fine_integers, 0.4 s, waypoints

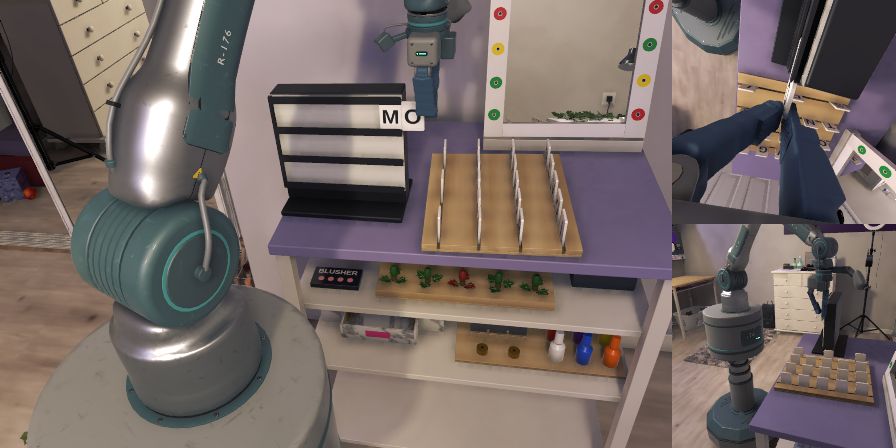R 605 19 214, 0 1 -100, 93 37 0, 3. Camera -179 -437 638, 60 54 -58, 61 -79 -11
60522,1909,21377,-17649,-25905,-46,269

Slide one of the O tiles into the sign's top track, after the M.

60081,2848,21317,-17639,-25900,-54,0
